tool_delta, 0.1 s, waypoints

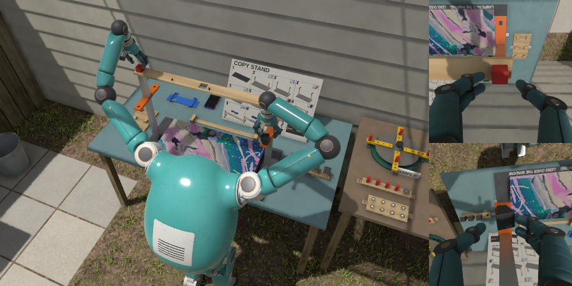R 184 1231 1126, 7 99 13, -90 1 43, 50, tips 0 -34 145, 12 33 147, -12 33 147. L -424 1076 1480, 12 96 24, -90 0 44, 52, tips 0 35 146, 12 -35 147, -12 -34 147. Base. Camera 2346, -3 75 66, 100 4 0

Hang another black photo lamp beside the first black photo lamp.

R506438476502494519499t500501500i500500500m500500500 L501499500500500500501t500500500i500499500m500500500 B500500500
